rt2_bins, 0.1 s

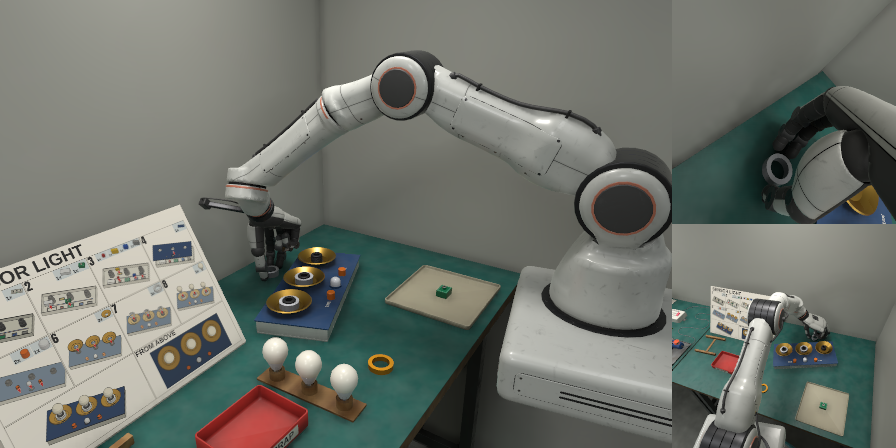R 781 -186 22, 0 0 -100, 17 -99 0, 49, tips 21 31 176, 34 101 178, 9 102 178, -14 59 83, -31 57 75. Base. Camera 151 775 594, 39 -84 -37, -91 -41 -1

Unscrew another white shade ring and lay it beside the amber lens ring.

0 128 128 132 128 128 128 162 128 128 128 128 128 128 128 128 128 128 128 130 128 128 129 128 128 128
